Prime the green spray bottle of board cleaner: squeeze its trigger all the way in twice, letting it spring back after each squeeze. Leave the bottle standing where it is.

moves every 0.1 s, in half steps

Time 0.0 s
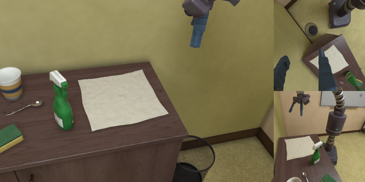C540 R565626462500600500483500402116e588528412

R500496498500500500497
R490496491500498502500
R474498481500496508494
R456500469501496515500
R438502458502494519496
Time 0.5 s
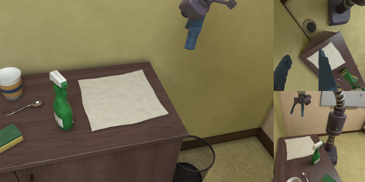C540 R558626458493600500485499401107e589527410

R425502451501492521500
R416502447500490525497
R413502444500490527500
R413498444500490527497
R415500442500490527500
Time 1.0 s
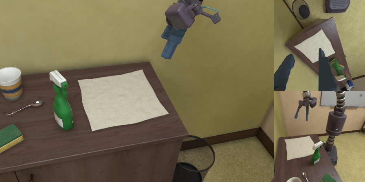C540 R537628445474597499494498400100e589526404

R414500446500490527497
R413500442500490527500
R413500444500490527497
R413500444499490529500
R412502446499490529497
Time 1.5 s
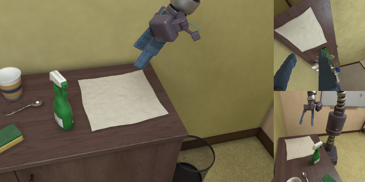C540 R513629431453588496504497400094e588530401

R413504444500490527500
R411504443502490527497
R412506446501490529500
R416508449499490529497
R419510454500490527500
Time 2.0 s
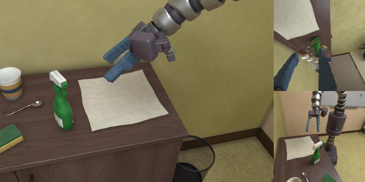C540 R486632415433574489516499401085e584541401

R424508459500492525497
R440508467501494521500
R455508475501496515500
R473504483502498511500
Re488496505
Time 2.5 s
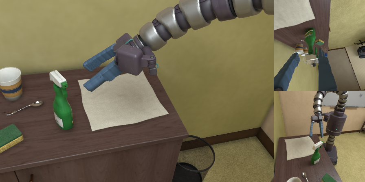C540 R473634408425564485521502402082e579553400

hold
hold
R498498500
R486510499
R470522497e460520494
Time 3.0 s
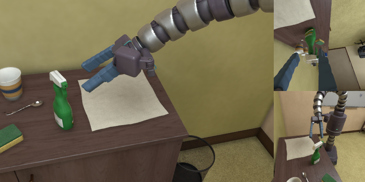C540 R471636408425564485521502402082e577552401

R454532493e441528490
R446538493500502500500e433528486
R442542494
R444542495
R452538493e441536482
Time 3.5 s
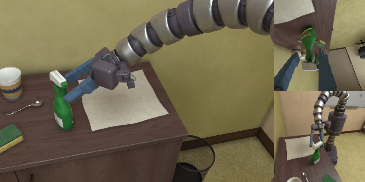C540 R456648407425564485521501402082e559561396

R460530494501502502491e452530484
R472522495
R481512495
R490502498
hold
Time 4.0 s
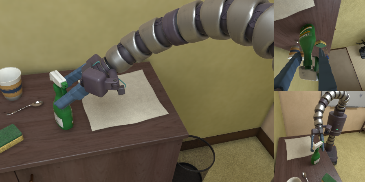C540 R449652406424564485521502402073e550567393

hold
hold
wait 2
R503494497
hold
hold
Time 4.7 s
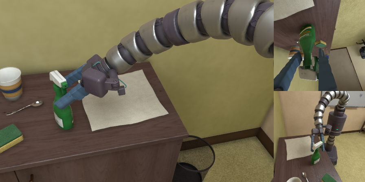C540 R450652406424564485520502402073e550567393

hold
R500490502502502500491
R497486505502504500482
R496490507502506500500
R493496511504508501479
R492498515505512503500
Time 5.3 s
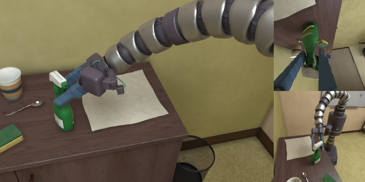C540 R449651408424564489517503402054e550566393

R493498511505514503500
R499498506
R500496500502502500500
hold
hold
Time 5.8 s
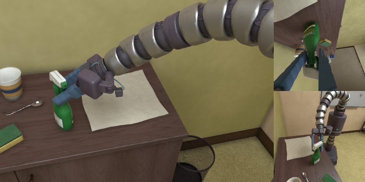C540 R447652410422562496510506401048e551567391

hold
hold
R503496497500496500510
R504496493498492500507
R504496491499492498500
R505496489499492498500
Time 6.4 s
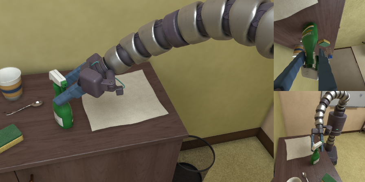C540 R448652409423563492515505401056e550567392

R507494487496492499500
R508494492496494499511
R506496491496496499500
R505500487498496500500
hold
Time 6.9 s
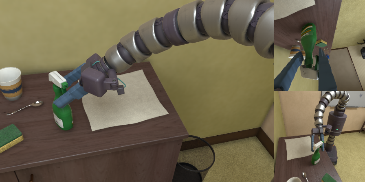C540 R449652406424563487520503402067e550567393

R503498495
hold
hold
hold
R502492499499494498496
R502490499499490498488
